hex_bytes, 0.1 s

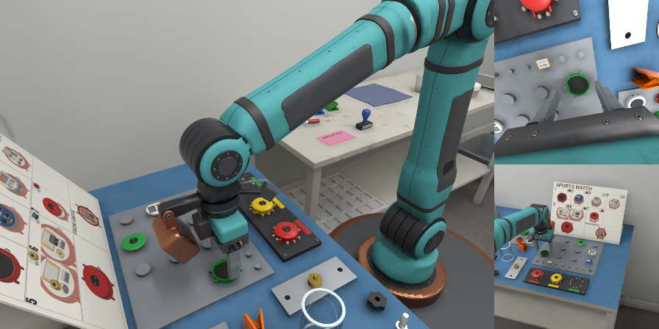R -54 454 407, 0 100 1, 48 0 -88, 66. Camera 1302, -2 53 85, 100 3 0

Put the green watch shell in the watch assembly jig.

804800814800800800654
